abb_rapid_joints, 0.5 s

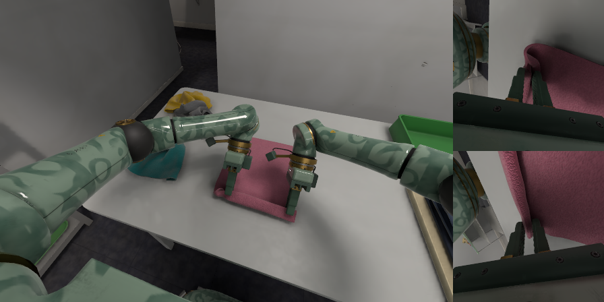R joints 89 14 -105 68 -101 118 -78, 427 -85 27, -69 -2 -73, 73 0 -69, 15. L joints 76 17 -79 71 152 -139 20, 430 94 28, -66 -1 -75, 75 0 -66, 15. Torso joints 235. Base. Head 18 50. Camera 185 24 514, 61 20 -77, 31 -95 0
T_ROB_R: MoveAbsJ [89.5,13.9,-104.6,67.9,-101.0,118.1,-78.2], vmax, fine, tool0;
T_ROB_R: g_MoveTo 14.8;
T_ROB_L: MoveAbsJ [75.6,17.0,-79.3,70.7,151.9,-138.7,19.8], vmax, fine, tool0;
T_ROB_L: g_MoveTo 14.6;
Set_torso [234.6];
Set_base [0.0,0.0,0.0];
Set_head [18.0,50.0];

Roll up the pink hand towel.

T_ROB_R: MoveAbsJ [90.0,21.4,-98.9,87.3,-111.7,105.8,-58.9], vmax, fine, tool0;
T_ROB_R: g_MoveTo 27.9;
T_ROB_L: MoveAbsJ [72.5,22.8,-73.8,89.8,131.1,-130.4,23.2], vmax, fine, tool0;
T_ROB_L: g_MoveTo 28.4;
Set_head [17.9,50.0];
